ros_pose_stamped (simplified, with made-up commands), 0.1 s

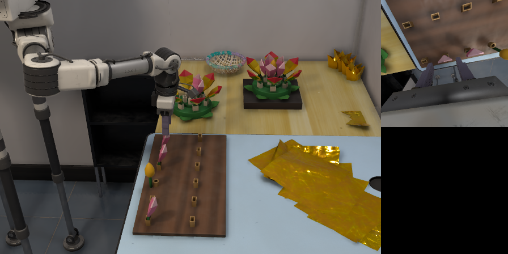R 667 -69 118, -6 -1 -100, 11 -99 0, 54. Base. Camera 999 -1337 942, -17 83 -54, 98 18 -3
pose: {position: {x: 0.6671, y: -0.0692, z: 0.1183}, orientation: {x: 0.998, y: 0.055, z: -0.028, w: 0.002}}
gripper: {position: 0.0542}
base: {forward: 0.0000, left: 0.0000, turn_left: 0.000}

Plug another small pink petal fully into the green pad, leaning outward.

pose: {position: {x: 0.6670, y: -0.0688, z: 0.1008}, orientation: {x: 0.998, y: 0.054, z: -0.027, w: 0.002}}
base: {forward: 0.0001, left: 0.0001, turn_left: 0.000}
